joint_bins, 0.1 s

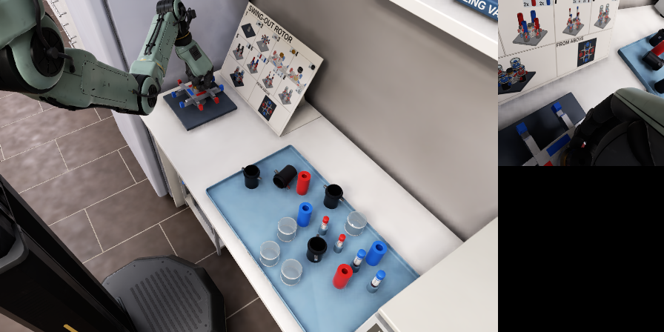R joints -44 35 67 -17 -108 111, 548 396 115, -10 33 -94, 31 -89 -34, 25, tips 18 34 148, 31 77 150, 8 78 150, -14 52 68. Torso joints 684. Base. Camera 91 -565 949, 36 51 -79, 81 -59 -2

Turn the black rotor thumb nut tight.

128 127 130 128 127 126 24 126 122 130 129 131 130 128 130 130 128 128 128 128 128 128 128
